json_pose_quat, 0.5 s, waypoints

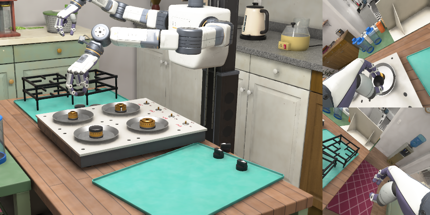R 531 -399 267, 0 -1 -100, 100 1 0, 31, tips 15 24 124, 24 69 126, 6 69 125, -10 40 66, -21 39 60. L 729 238 153, -1 0 -100, -97 -25 1, 29, tips 15 -22 124, 24 -66 126, 6 -67 125, -10 -43 56, -22 -42 51. Base. Camera 1359 1857 628, -50 -82 -30, -86 52 1
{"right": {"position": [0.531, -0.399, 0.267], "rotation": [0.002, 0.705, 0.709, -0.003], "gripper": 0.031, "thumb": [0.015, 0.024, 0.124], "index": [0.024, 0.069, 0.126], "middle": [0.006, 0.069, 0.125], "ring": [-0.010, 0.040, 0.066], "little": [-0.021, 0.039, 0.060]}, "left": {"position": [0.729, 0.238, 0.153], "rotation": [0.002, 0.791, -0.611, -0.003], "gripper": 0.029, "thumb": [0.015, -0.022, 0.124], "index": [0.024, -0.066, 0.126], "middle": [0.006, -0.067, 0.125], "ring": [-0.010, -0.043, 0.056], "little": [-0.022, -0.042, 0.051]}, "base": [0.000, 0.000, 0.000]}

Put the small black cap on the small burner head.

{"right": {"position": [0.530, -0.399, 0.268], "gripper": 0.032, "thumb": [0.015, 0.023, 0.125], "index": [0.024, 0.070, 0.126], "ring": [-0.010, 0.040, 0.065]}, "left": {"position": [0.767, 0.263, 0.112], "rotation": [0.000, 0.794, -0.608, -0.001], "gripper": 0.014, "thumb": [0.017, -0.044, 0.119], "index": [0.022, -0.054, 0.122], "middle": [0.006, -0.058, 0.122], "ring": [-0.011, -0.043, 0.056], "little": [-0.021, -0.041, 0.051]}, "base": [0.000, -0.001, 0.000]}
